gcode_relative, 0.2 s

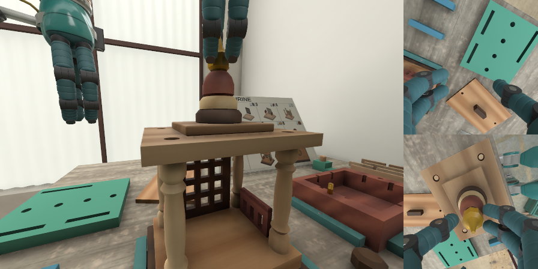R 372 -59 269, 0 0 -100, -99 14 0, 29, tips 0 -24 145, 12 23 146, -12 23 147. L 448 148 202, 0 0 -100, 82 58 0, 55, tips 0 36 145, 12 -35 147, -12 -35 147. Base. Camera 194 -13 198, 98 -14 -14, -14 -99 0

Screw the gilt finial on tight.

T1 G91 G1 X-0.3 Y1.4 Z-0.2 A0.0 B0.1 C22.4 S29.3
T2 G91 G1 X0.0 Y0.0 Z0.0 A0.0 B0.0 C0.0 S55.1
